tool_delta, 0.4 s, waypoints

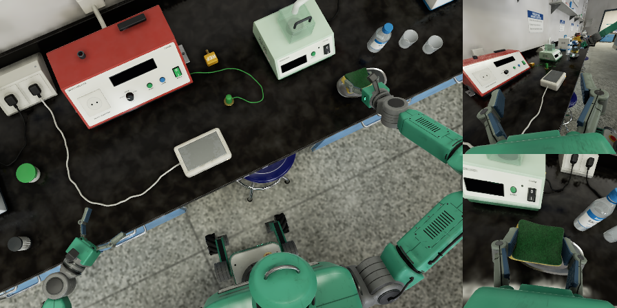R 430 1278 512, -27 61 75, 94 0 34, 72. L -383 1160 25, 54 7 84, 83 -18 -52, 116. Base. Camera 1389, -1 98 19, 100 1 0

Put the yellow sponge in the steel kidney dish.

R473539523495500504499 L500500501500500500500 B500500500
